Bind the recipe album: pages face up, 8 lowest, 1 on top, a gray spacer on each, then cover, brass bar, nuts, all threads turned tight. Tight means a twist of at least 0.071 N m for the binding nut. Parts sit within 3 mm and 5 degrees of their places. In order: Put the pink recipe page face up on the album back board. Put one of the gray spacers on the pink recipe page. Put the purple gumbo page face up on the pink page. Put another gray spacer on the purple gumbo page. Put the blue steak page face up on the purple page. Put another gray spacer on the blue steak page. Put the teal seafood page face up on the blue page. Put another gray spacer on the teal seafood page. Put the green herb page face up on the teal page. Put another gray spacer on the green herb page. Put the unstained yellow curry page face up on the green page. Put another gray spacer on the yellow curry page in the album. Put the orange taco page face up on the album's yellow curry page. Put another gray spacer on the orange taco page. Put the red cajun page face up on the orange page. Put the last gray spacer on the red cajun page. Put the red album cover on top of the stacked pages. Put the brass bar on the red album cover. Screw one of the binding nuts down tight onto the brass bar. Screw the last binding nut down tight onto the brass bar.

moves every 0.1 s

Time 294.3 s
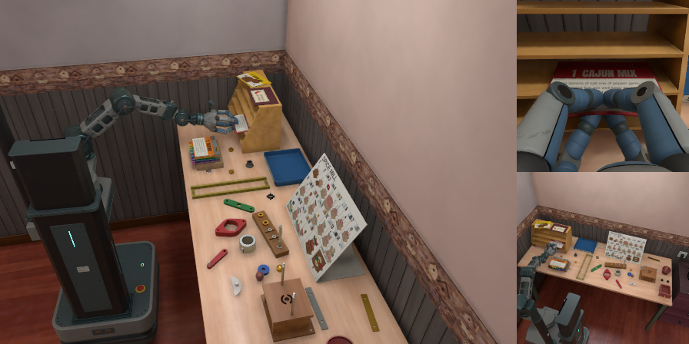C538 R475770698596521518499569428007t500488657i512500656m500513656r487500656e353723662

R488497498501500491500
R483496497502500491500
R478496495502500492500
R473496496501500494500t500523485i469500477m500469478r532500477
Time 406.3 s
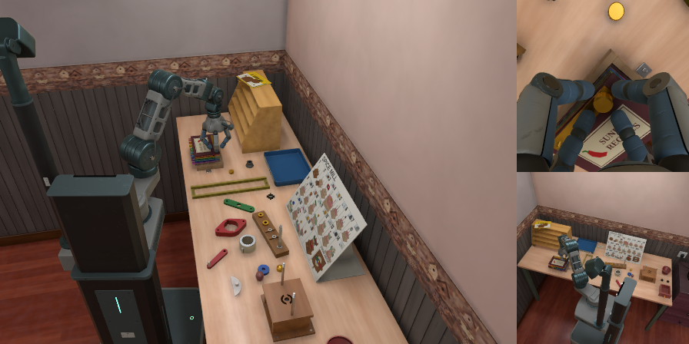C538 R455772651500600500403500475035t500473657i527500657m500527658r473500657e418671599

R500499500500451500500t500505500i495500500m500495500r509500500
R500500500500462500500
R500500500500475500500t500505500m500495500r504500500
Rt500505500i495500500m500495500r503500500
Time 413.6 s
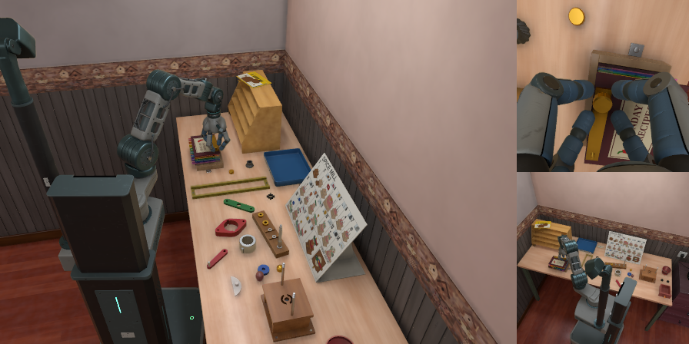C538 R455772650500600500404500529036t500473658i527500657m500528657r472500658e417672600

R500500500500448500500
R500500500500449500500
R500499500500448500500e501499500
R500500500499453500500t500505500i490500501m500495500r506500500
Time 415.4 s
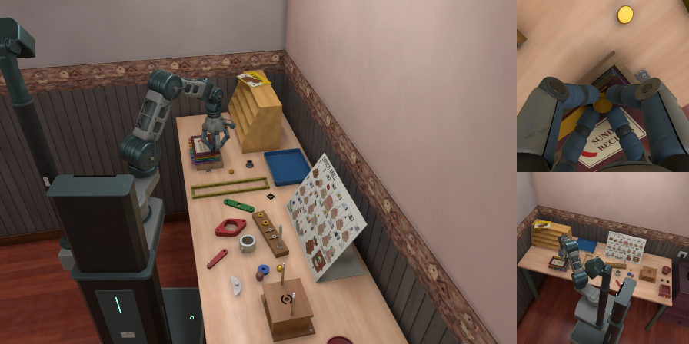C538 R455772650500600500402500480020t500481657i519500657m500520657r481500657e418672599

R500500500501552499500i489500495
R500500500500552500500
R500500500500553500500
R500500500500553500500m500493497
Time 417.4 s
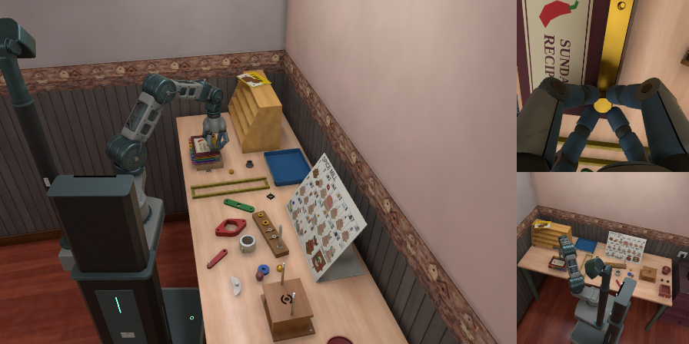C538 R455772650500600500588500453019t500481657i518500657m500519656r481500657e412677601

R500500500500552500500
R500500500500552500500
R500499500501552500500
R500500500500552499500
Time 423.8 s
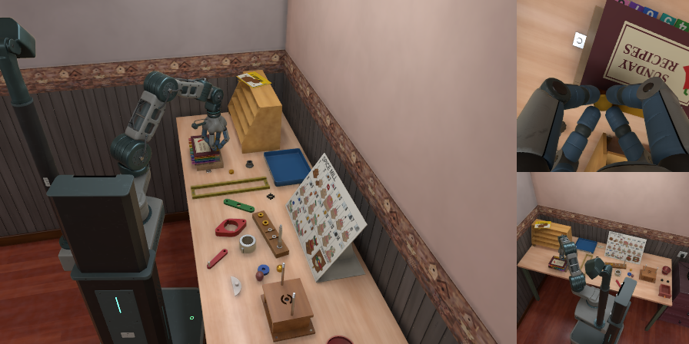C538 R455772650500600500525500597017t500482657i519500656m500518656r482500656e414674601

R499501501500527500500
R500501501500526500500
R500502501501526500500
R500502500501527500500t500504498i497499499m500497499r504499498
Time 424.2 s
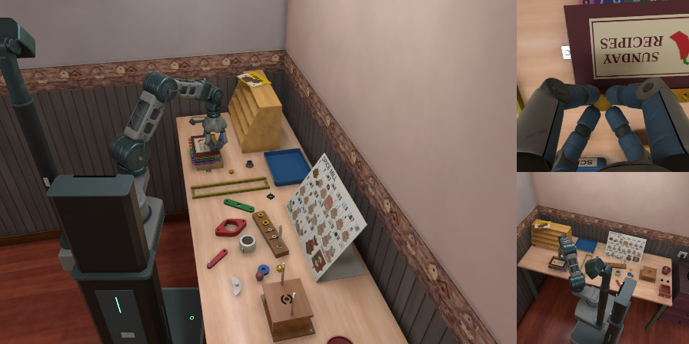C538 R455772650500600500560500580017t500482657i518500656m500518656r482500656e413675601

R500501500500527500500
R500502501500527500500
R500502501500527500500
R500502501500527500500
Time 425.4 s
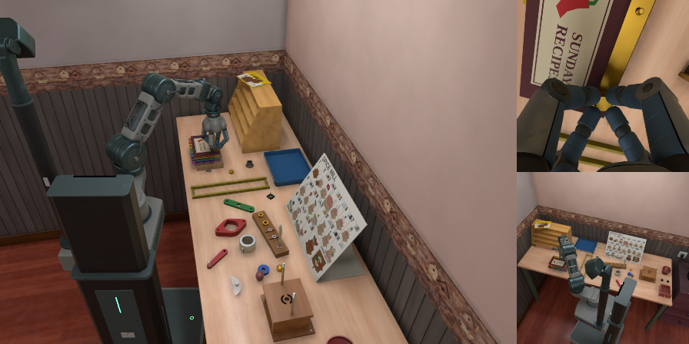C538 R455772650500600500596500473016t500483656i518500656m500518656r483500655e411676601

R500502500500527500500
R500503500500527500500
R501503500500527500500
R501502500501527500500
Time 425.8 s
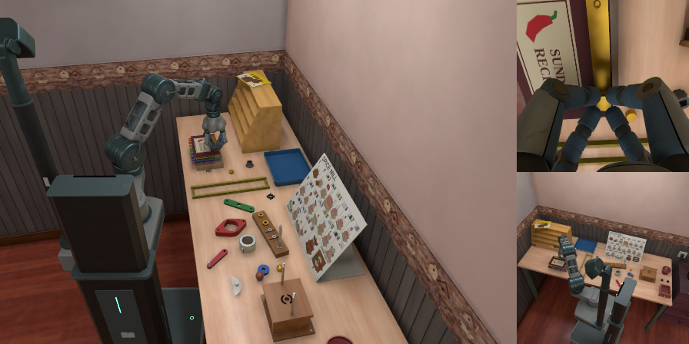C538 R455772650500600500579500438015t500484656i518500656m500518656r484500655e411677601

R500502500501527500500
R500503500500527500500
R501503500500527500500e498506502
R501503500500527500500
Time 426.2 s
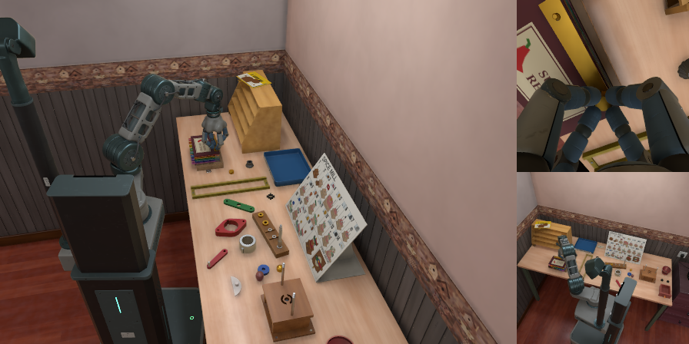C538 R455772651500600500549500413015t500484656i518500656m500518656r484500655e410677601

R500502500500527500500
R501503500500527500500
R500503500500527500500
R500502500500527500500
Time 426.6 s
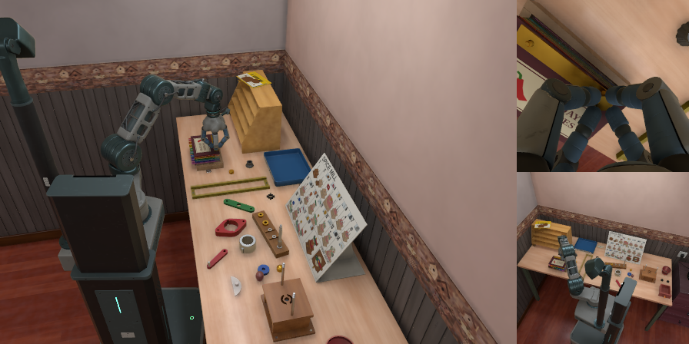C538 R455772651501600500511500401015t500484656i518500656m500518656r484500655e410678601

R501503500500527500500
R501503499500527500500
R500502499500527501500
R500503500500522501500
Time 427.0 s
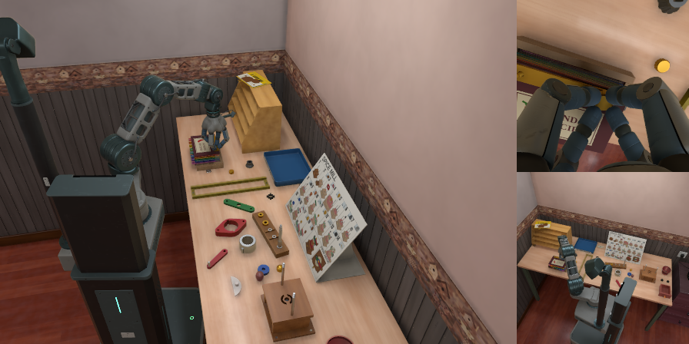C538 R455772651500600500473500404015t500484656i518500656m500518656r485500654e409679601

R500503500500511500500
hold
hold
R500500500
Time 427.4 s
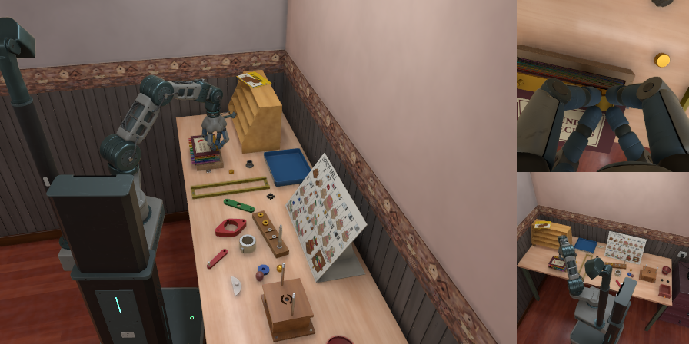C538 R455772651500600500468501405015t500484656i518500656m500518656r485500654e409679601

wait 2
Rt500501499m501496498r501500500
R500500500m501496498
Ri497500499m501496498
Rm501497499
Rm501497499
Ri498500499m501498499
Ri499500500m500499500r501500500
Rt500499500i502500500m500502500r499500500
Rt500496500i504500500m500504500r496500500
Rt500493500i506500500m500506500r494500500
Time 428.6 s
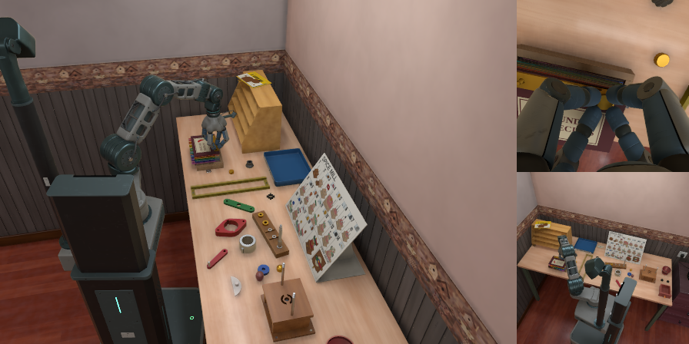C538 R455771651500600500468500405017t500483655i519500656m500519656r484500655e409678601

Rt500491502i508500501m500508501r491500502
Ri506500501r492500502
Rt500495501m500504501r494500502
R500500500500498500500t500498501i502500501m500502501r496500502
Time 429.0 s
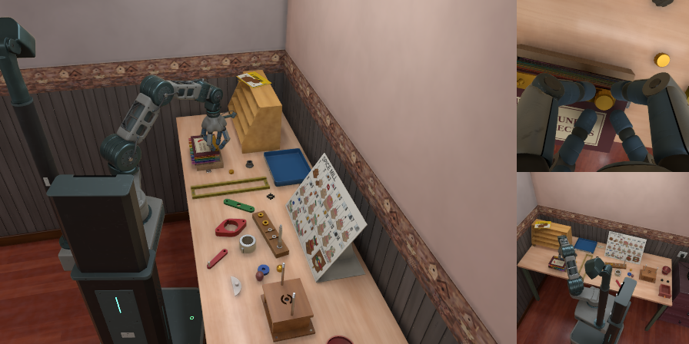C538 R455771651500600500468500405033t500474657i526500657m500526657r475500656e409679601

R500502500500491500500r497500501
R501504499500482500500t500499501
R501503499500468500500t500499500
R500501499499456500500
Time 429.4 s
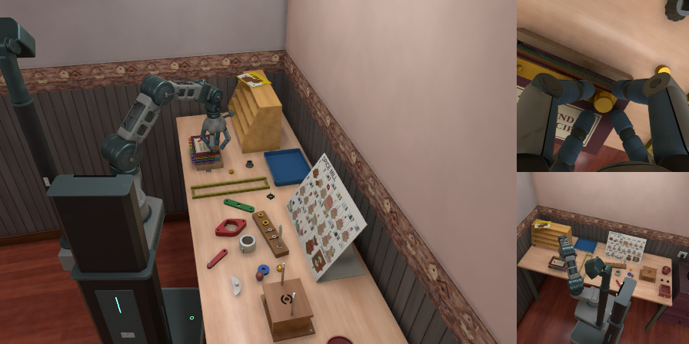C538 R455773651500600500494500400035t500473658i528500657m500527657r473500658e410678601

R500500500499450500500
R500500501500449500500
R500500500500449500500
R500500500500452500500
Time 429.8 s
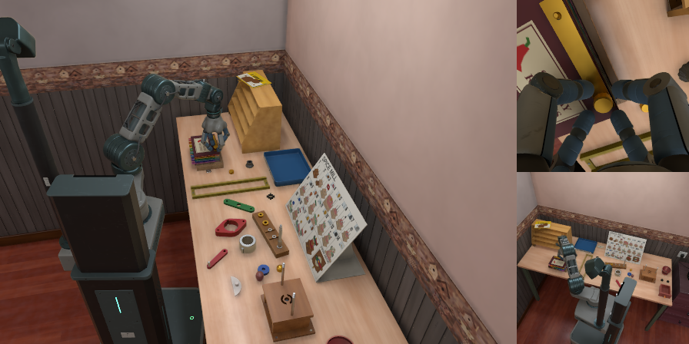C538 R455773651500600500563500422036t500472657i528500657m500527657r473500658e411677601

R500500500500461500500
R500500499500472500500
R500500499500485500500
R500500500
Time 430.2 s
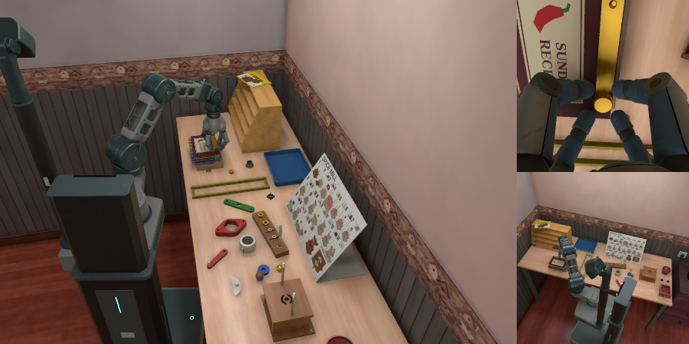C538 R455773650500600501590500456036t500472657i528500657m500527657r473500658e411676601

hold
hold
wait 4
Rt500505500i495500500m500495500r505500500
hold
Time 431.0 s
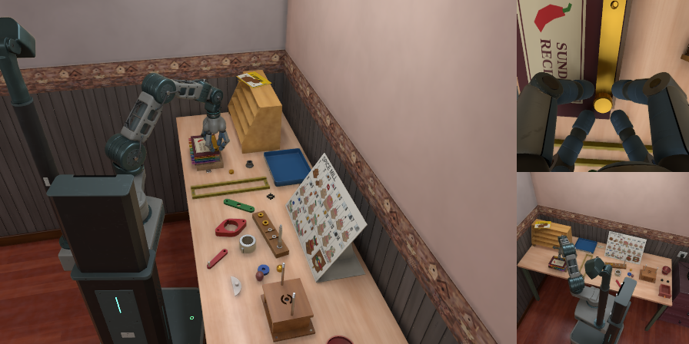C538 R455773651500600500590500456034t500473657i527500657m500526657r473500658e411676601

Rt500505500i495500500m500495500r505500500
Rt500505500i495500500m500495500r505500500
Rt500505500i495500500m500495500r505500500
Rt500505500i495500500m500495500r505500500
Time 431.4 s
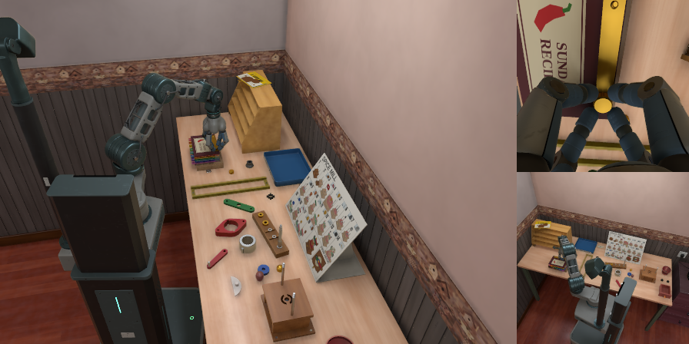C538 R455773651500600500590500456022t500480658i521500658m500521658r479500658e411676601

Ri495500500m500500499r501500500
Rt500503499i496500498m500496498r504500498
Rt500507497i490500495m500489495r511500495
Rt500510495i486500492m500483492r516500492
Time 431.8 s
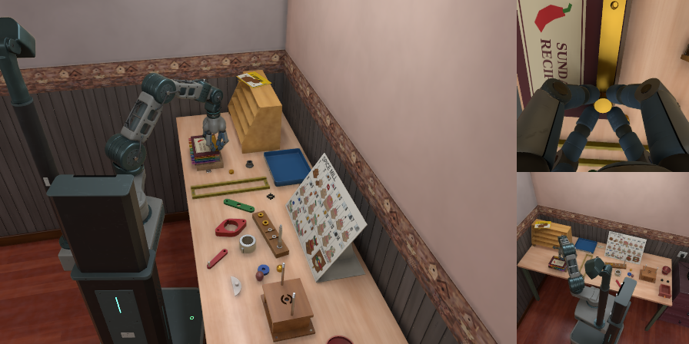C538 R455773651500600501590500456019t500482658i519500658m500520657r480500658e411676601

Rt500508496i489500494m500487494r513500494
Rr512500494
R500500500500501500500t500507496
R500500500500508500500
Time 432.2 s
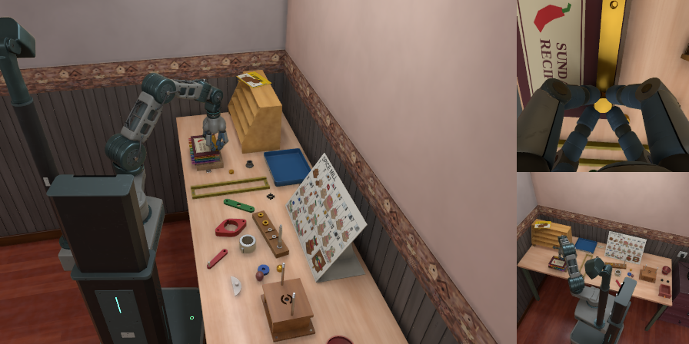C538 R455773651500600500589500454018t500482657i518500657m500519657r481500657e411676601

R500500500500515500500
R500500500500512500500
Rt500508496i488500494m500487493r513500493
Rt500509495i486500493m500485492r515500492
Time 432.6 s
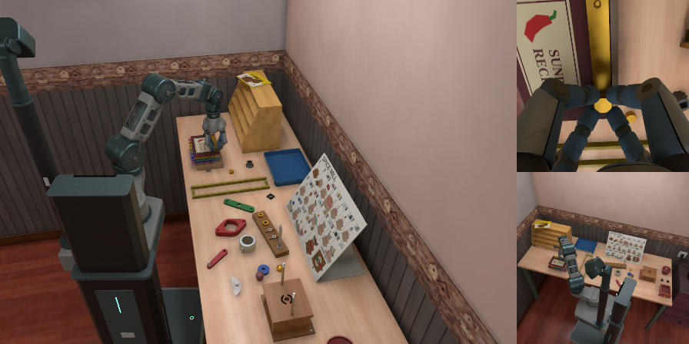C538 R455772651500600500582500443017t500482656i518500657m500519657r481500657e411676601

Rt500510495i485500492m500483492r516500492
hold
R500500500500501500500r516500492
R500501500500504500500
R500502500500505500500
Rt500503499i495500498m500493496r507500496
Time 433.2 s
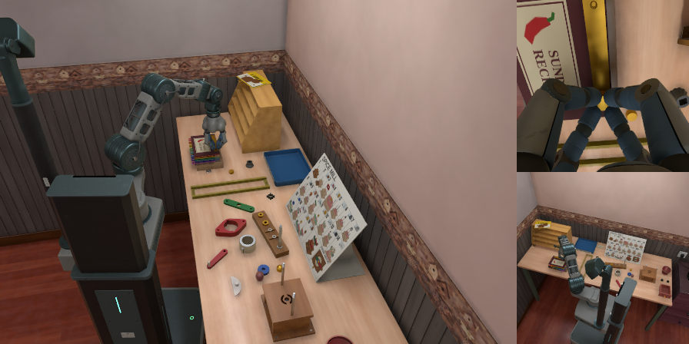C538 R455771650501600501580500440012t500485655i514500654m500516656r484500656e411676601

Rt500501500i500500501m500496498r504500498
hold
hold
R500505500499503501500t500501500i502500502m499497499
R500505500499505501500m499497499
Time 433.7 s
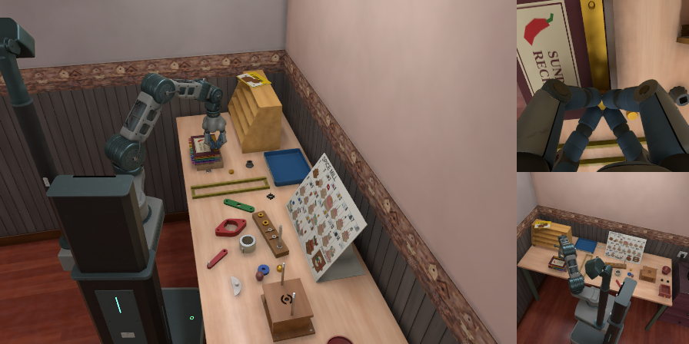C538 R455771650500600501578500438010t500485655i512500654m500515655r485500655e411676601

R500506500499504500500m499497499
R499506500500502500500i503500502m499497499
hold
hold
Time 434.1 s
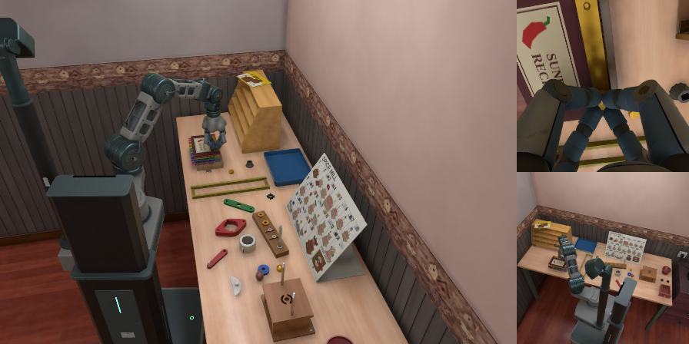C538 R455771651501600501576500435010t500485656i512500654m500515656r485500655e411676601

R500506500499503501500m499497499
R500506500499505501500m499497499
R500506500499504500500m499497499r503500499
R500506500500502500500t500501499m499497498
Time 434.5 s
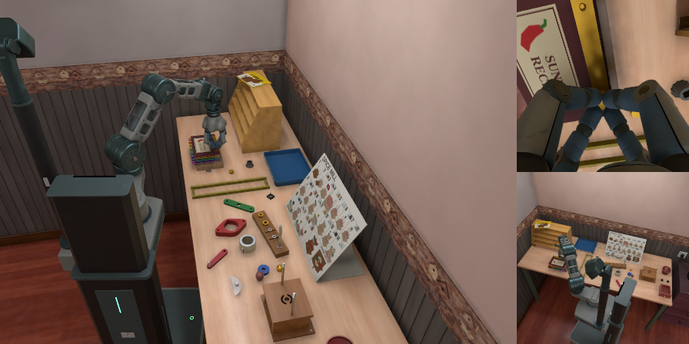C538 R455771651500600500573500432010t500485656i512500654m500514656r486500655e411676601

Rm499497498
Rm499497499
Rt500501500i499500500m500497499
R500501501500500500500
hold
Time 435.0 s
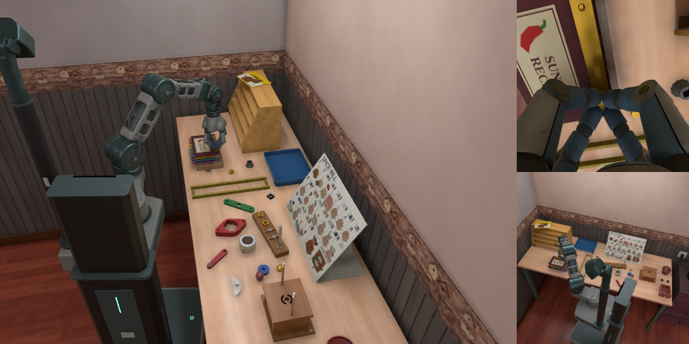C538 R455771651500600501573500432009t500485655i512500654m500514655r486500655e411676601

hold
Rt500502500i498500499m500496499r503500499
R500500500t500503499i497500498m500495498r504500498
Ri496500498m500494498r506500498
Rt500501499i499500499m500497498r503500499
Rm500498499r501500500
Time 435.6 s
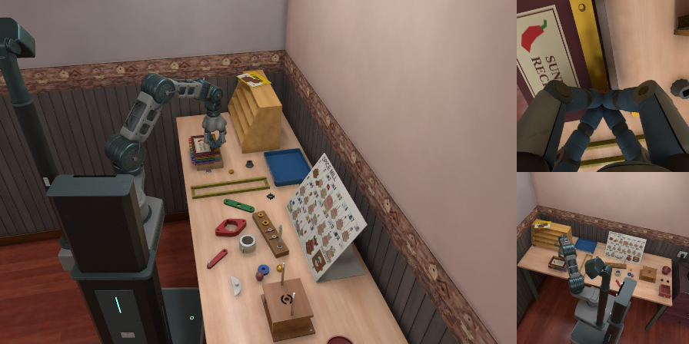C538 R455771651500600501573500432006t500487655i512500654m500512655r488500655e411676600

hold
R500500500i499500500
hold
Rr502500499
hold
Rt500500501i500500499m500499500r501500500
Rt500495501i505500501m500504501r495500501
Rt500489502i512500502m500512502r488500502
Rt500487502i515500504m500515503r485500503
Ri512500502m500512502
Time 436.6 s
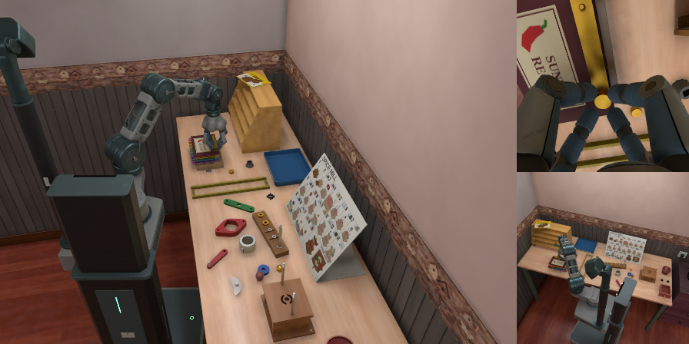C538 R455771651500600501573500432029t500476657i523500657m500523657r477500657e411676600

hold
hold
Ri501500500r499500500
R500501500500497500500
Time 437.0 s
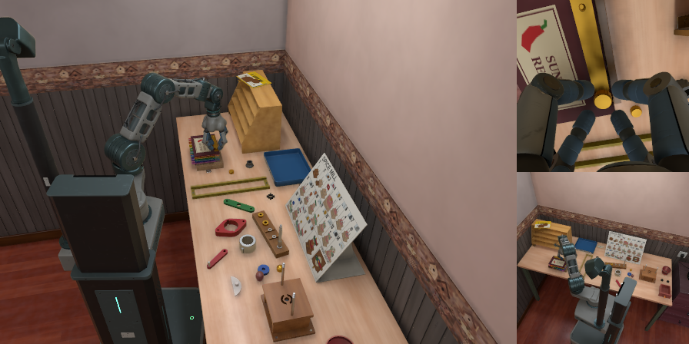C538 R455771651500600501573500432035t500473658i528500657m500527658r473500658e411676600

R500505500499490500500
R500507500499483500500
R500505500500480500500
R500501500500482500500
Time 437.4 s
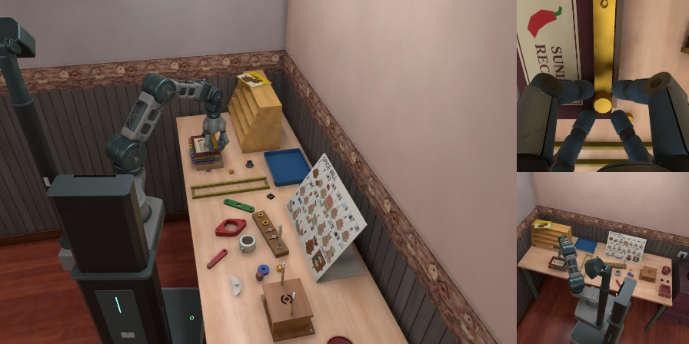C538 R455773651500600500587500451036t500473658i528500657m500528658r473500658e411676601

hold
hold
R500500500500500500500
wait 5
Rt500504500i497500500m500496500r504500500
Rt500505500i496500500m500495500r505500500
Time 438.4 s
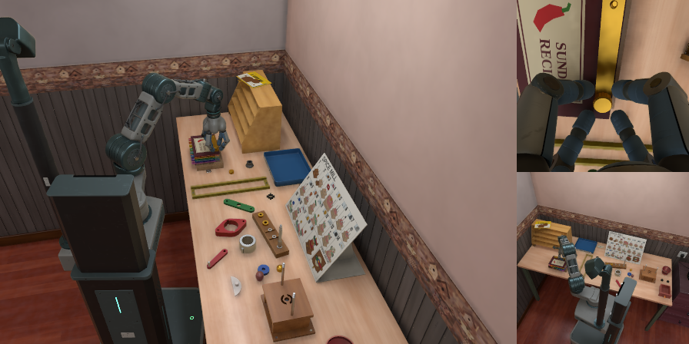C538 R455773651500600500590500456034t500474658i527500657m500527658r473500658e412676601

Rt500506500m500495500r505500500
Rt500506500i496500501m500494500r505500500
Rt500506500i496500501m500495500r505500500
Rt500506500i495500500m500494500r505500500
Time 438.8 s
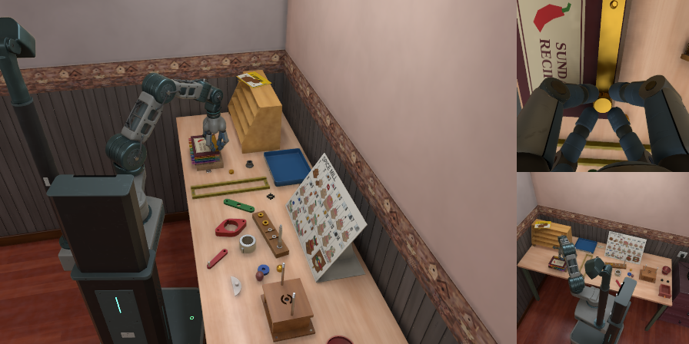C538 R455773651500600500590500456021t500480658i523500658m500521658r479500658e412676601

R500501500t500500499i494500500m500499500r501500500
R500501500i494500499
Rt500505498i498500499m500495498r504500498
Rt500510497i493500496m500488495r511500495
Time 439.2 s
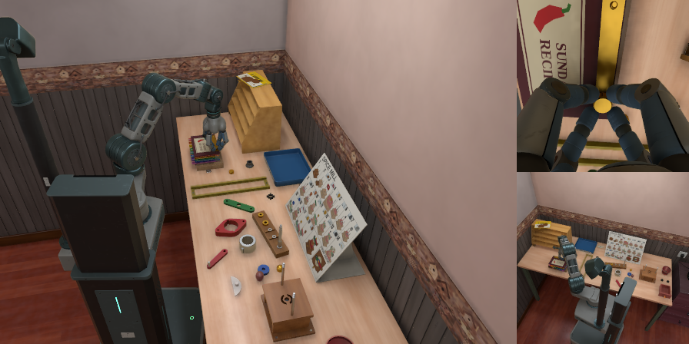C538 R455773651500600500590500456020t500481658i519500658m500520658r480500658e412676601

Rt500513495i487500493m500482492r517500492
Ri486500493
hold
Rt500512494i485500492m500481490r517500492
Rt500513494i484500492r517500491
R500500500500506500500m500480490
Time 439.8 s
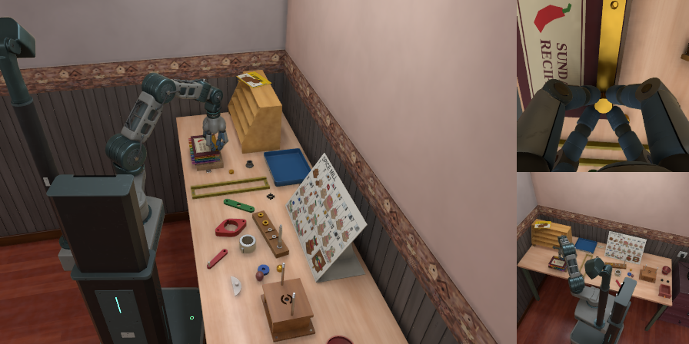C538 R455773651500600500590500456018t500483658i518500657m500520658r481500657e412676601

R500500500500514500500m500481490
R500501500500513500500
hold
hold
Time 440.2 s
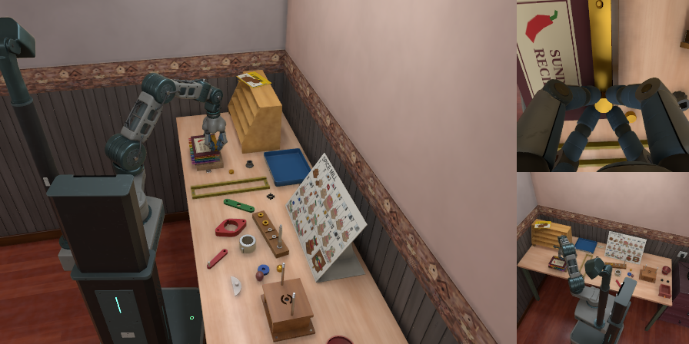C538 R455772651500600500582500443017t500483658i518500657m500519658r482500657e411676601

Rt500510495i487500493m500483492r514500493
Rt500504498i494500497m500493497r506500497
Rt500499500i501500500m500501500r499500500
Rt500497500i503500500m500503500r497500500
Rt500495500i505500500m500505500r496500500
Rt500490500i508500500m500507499r492500500
Ri506500500m500505499
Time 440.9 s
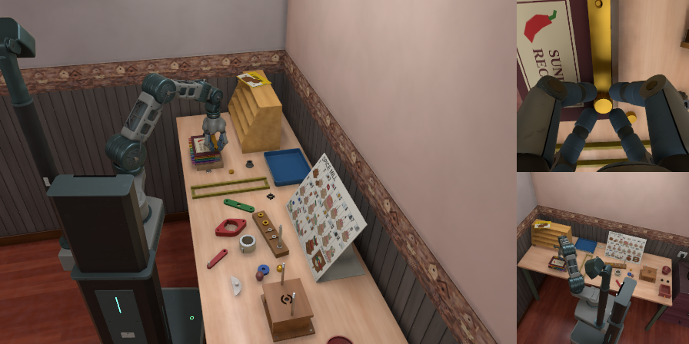C538 R455773651500600500582500443031t500475658i525500657m500526658r476500657e411676601

Rt500496500i503500500r496500500
R500499500t500497500i503500500m500503500r497500500
R500495500i503500500r498500500
R500490500m500502500r498500500
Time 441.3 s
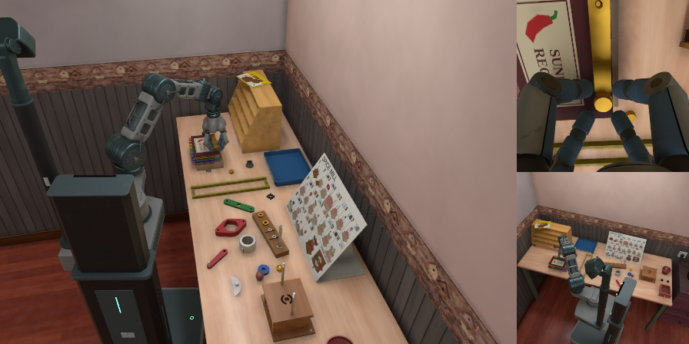C538 R455772651500600500582500443039t500471658i529500657m500529658r472500657e411676601

R501484500500499500500
R501480500500498500500
R502479498500495501500
R502480498500492501500
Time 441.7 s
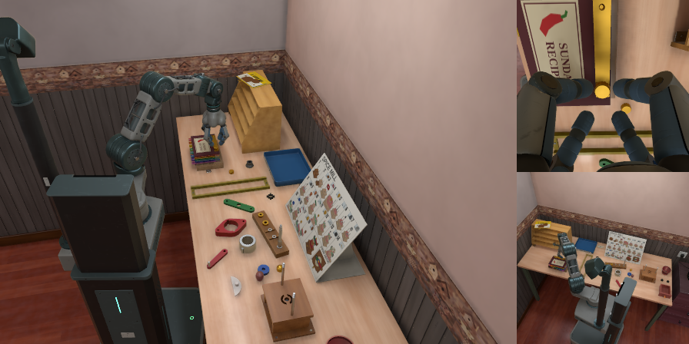C538 R455763650500600500585500447040t500471658i530500657m500529658r471500657e410674599

R504485497500489500500
R504491496500486500500
R504495495500483500500
R505498495499482500500
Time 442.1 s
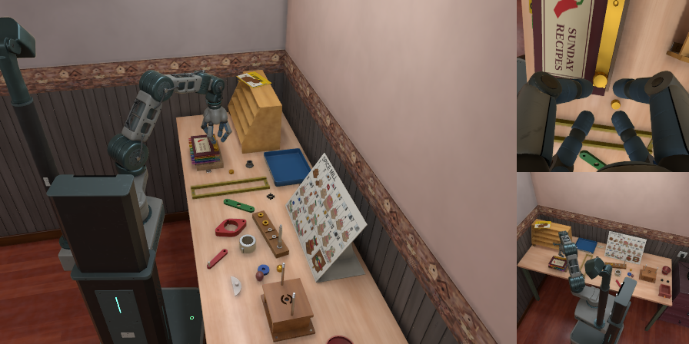C538 R457760648500600500595500467040t500471658i530500657m500529658r471500657e411672597

R505500496499481500500
R505500495500481500500
R505499495500481500500
R505499495500482500500
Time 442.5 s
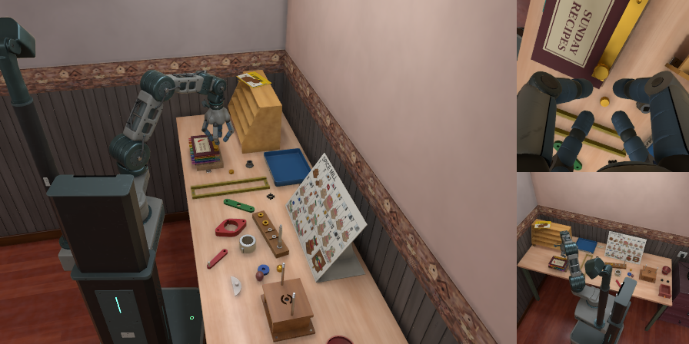C538 R459759646500600500600500495040t500471658i530500657m500529658r471500657e412671596

R504500495500482500500
R505500495500482500500
R505499495500481500500
R505500495500481500500
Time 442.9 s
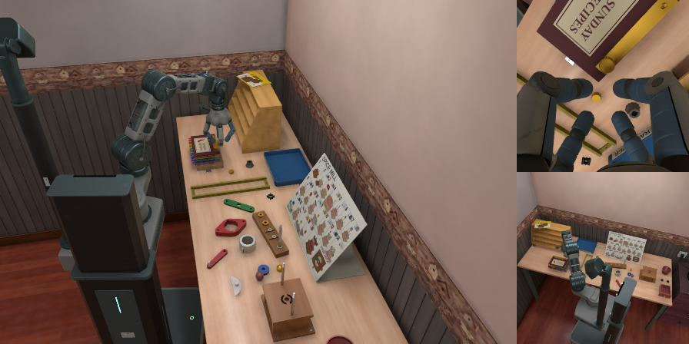C538 R461759644500600500597500522040t500471658i530500657m500529658r471500657e413670595

R505500495500482500500
R505500495500482500500
R505500495499481500500
R505502495499481500500
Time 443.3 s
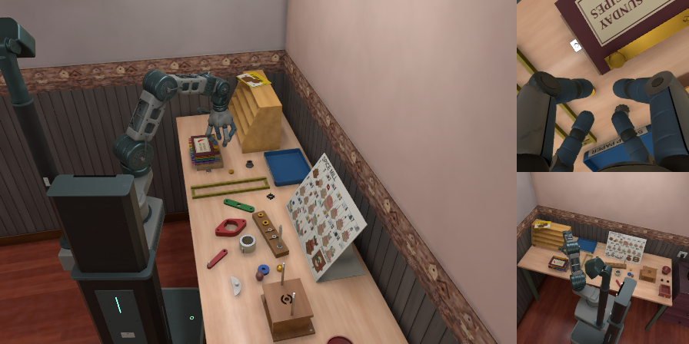C538 R463759642500600500588500548040t500471658i530500657m500529658r471500657e415670594

R505504495500482500500
R504505495500482500500
R504507495500482500500
R505509495500482500500
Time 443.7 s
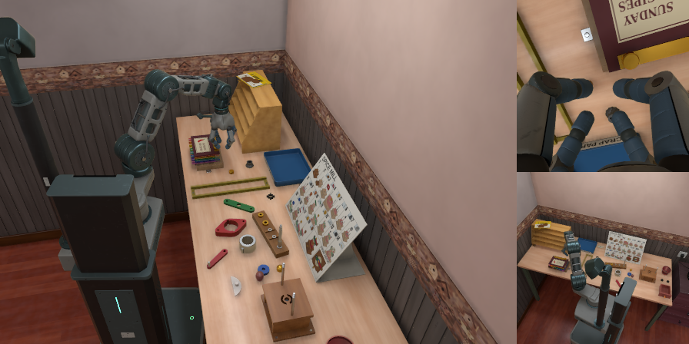C538 R465762640500600500572500570040t500471658i530500657m500529658r471500657e416670593

R505510494500481500500
R505510495500481500500
R505510495500482500500
R505510495500482500500
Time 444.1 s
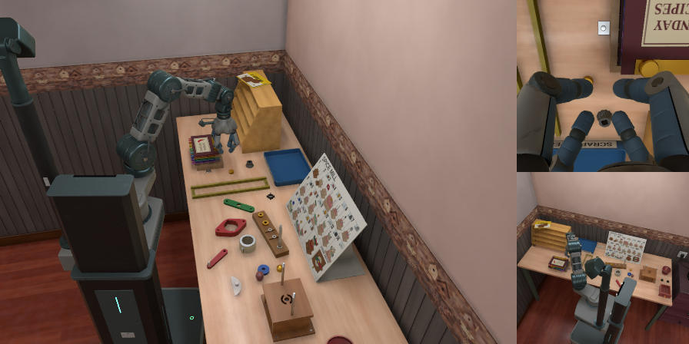C538 R467767638500600500550500587040t500471658i530500657m500529658r471500657e419670593

R505510495500481500500e503504501
R504510495500481500500
R504510495500482499500
R505510495500482500500
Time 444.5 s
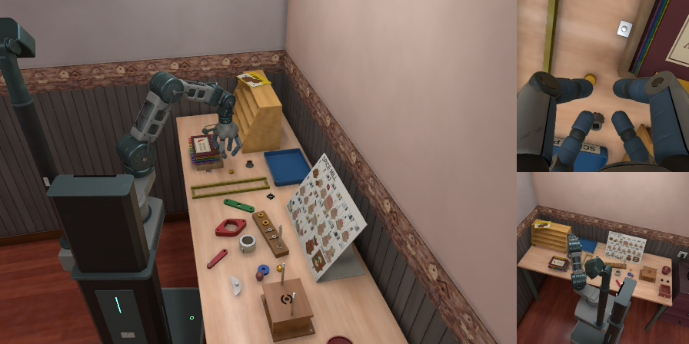C538 R469771636500600500524500597040t500471658i530500657m500529658r471500657e421671593

R505510495499481500500
R505510495499481500500
R505510495500482500500
R505510495500483500500
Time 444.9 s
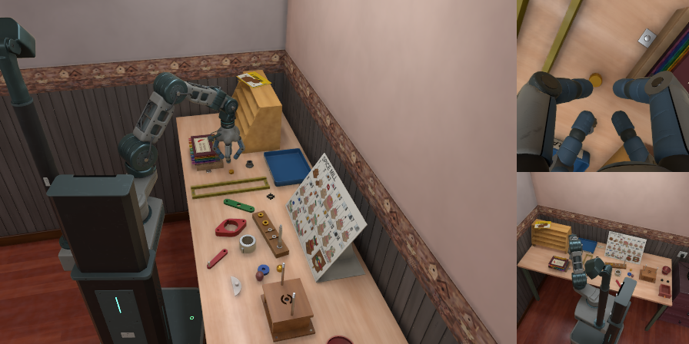C538 R471775633500600500497500600040t500471658i530500657m500529658r471500657e424672593

R504509496500484500500
R503507496500487500500
R502505497500491500500
R502503498500493500500
